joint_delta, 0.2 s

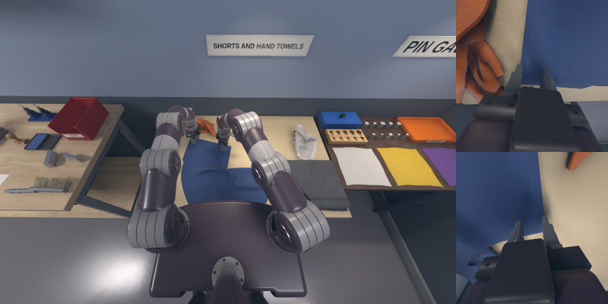R joints -23 82 -12 68 0 42 -52, 547 19 829, 0 0 -100, 96 -27 0, 40. L joints 2 75 7 51 0 46 -107, 601 209 828, 1 0 -100, -97 26 -1, 40. Torso joints 761. Base. Head 0 58. Camera 13 1 1623, 53 0 -85, 0 -100 0

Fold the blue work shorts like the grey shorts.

R500505502497500497500500 L500509499493500500500500 B500500500
